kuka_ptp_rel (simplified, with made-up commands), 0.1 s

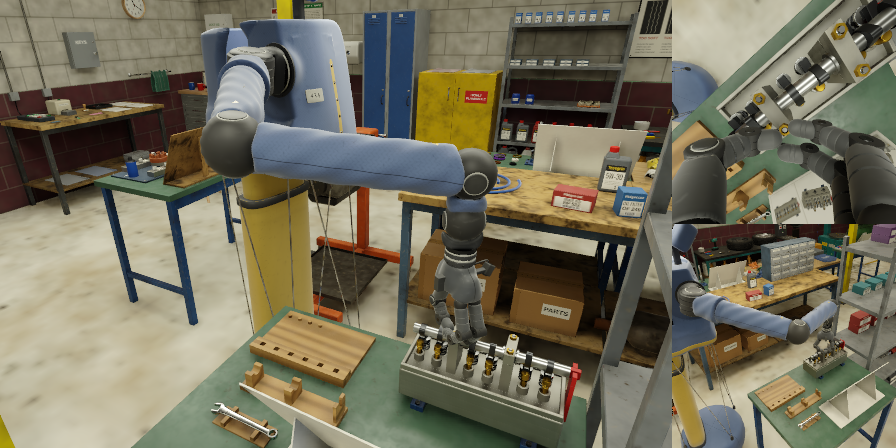R joints 79 47 -87 84 -84 -7 157, 831 -386 178, 0 1 -100, 86 -51 0, 0, tips 0 -14 159, 15 14 161, -15 3 157. Torso joints 889. Camera 1124 -1098 763, -59 70 -41, 77 64 -2

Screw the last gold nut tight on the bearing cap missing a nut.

PTP_REL {A1 -0.14, A2 0.13, A3 0.14, A4 0.17, A5 0.17, A6 -0.14, A7 2.90}
GRIP(4.1)
SET_thumb({thumb_x 0.0, thumb_y -1.5, thumb_z 0.0})
SET_index({index_x 0.0, index_y 1.6, index_z 0.0})
SET_middle({middle_x 0.0, middle_y 1.5, middle_z 0.0})
